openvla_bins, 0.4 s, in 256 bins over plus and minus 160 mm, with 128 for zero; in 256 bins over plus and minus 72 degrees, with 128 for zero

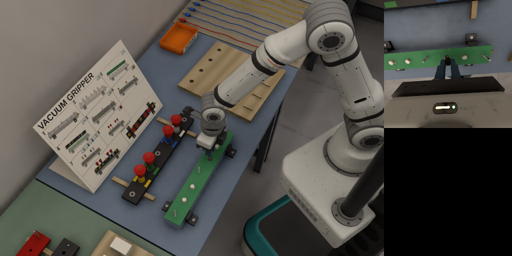R 59 72 1289, -1 58 81, 48 -71 52, 12. Base. Camera 1177, 0 -59 -81

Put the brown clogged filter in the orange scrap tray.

118 68 152 130 128 134 1 128 128 128
